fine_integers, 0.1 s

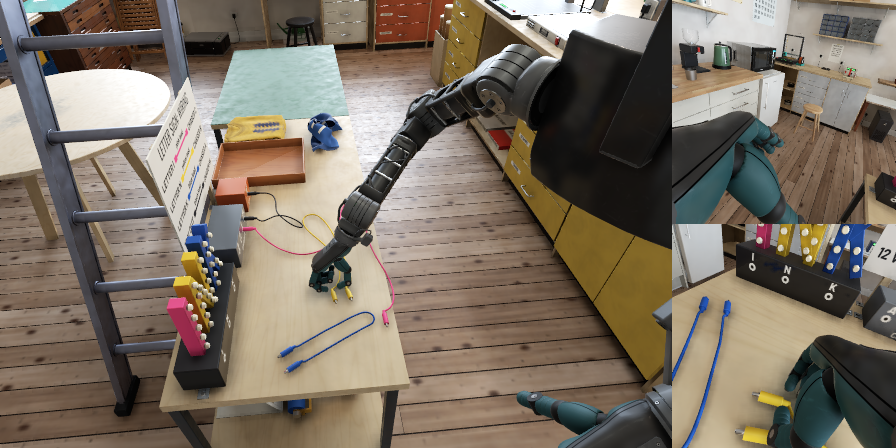R 390 -373 11, 4 31 -95, 87 -48 -13, 11, tips 18 29 106, 17 65 108, 6 43 74, -10 40 66. L 521 133 364, 18 -66 -73, -98 -21 -6, 96, tips 15 12 123, 21 -106 124, 4 -106 125, -13 -107 122. Base. Camera 744 170 812, -42 -62 -66, -81 59 -3
39006,-37350,1065,-24891,-14282,-2758,1059,1754,2875,10641,1739,6528,10805,607,4339,7380,-993,4030,6555,52079,13278,36378,19883,-16508,8374,9600,1503,1196,12309,2112,-10564,12424,395,-10618,12530,-1256,-10691,12154,0,0,0

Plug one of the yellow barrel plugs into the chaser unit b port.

39477,-36706,63,-24533,-14975,-2773,1042,1777,2828,10635,1711,6525,10794,580,4394,7376,-995,4028,6564,52069,13276,36379,19880,-16501,8373,9600,1502,1195,12310,2112,-10562,12425,395,-10616,12531,-1257,-10692,12153,-2,3,0
